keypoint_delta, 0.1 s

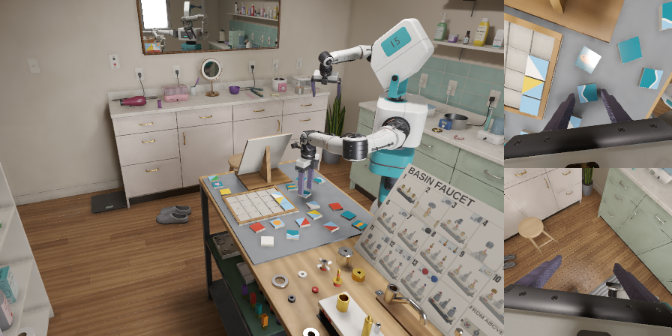R 435 513 1971, 19 87 46, 93 0 -38, 128. L 257 808 1397, 0 100 0, 64 0 76, 64. Base. Camera 850, 0 45 89, 100 -1 0

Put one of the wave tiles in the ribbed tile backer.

R500500500 L501512499499499502499500502 B500500500
